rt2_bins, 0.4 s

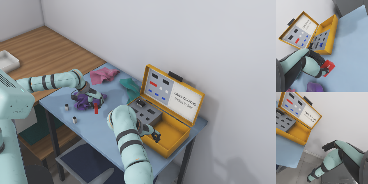R 515 -57 1083, 0 0 -100, 100 0 0, 81, tips 13 -10 103, 18 89 104, 3 90 105. L 481 377 895, 0 0 -100, -95 31 0, 11, tips 13 -27 104, 19 -50 105, 4 -50 106. Base. Camera 159 -637 1910, 36 66 -65, 90 -44 6

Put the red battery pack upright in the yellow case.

0 128 128 128 128 128 128 0 128 128 128 128 128 128 128 128 128 161 117 146 128 128 168 255 128 128 128 128 128 128 128 128 128 128 128 128
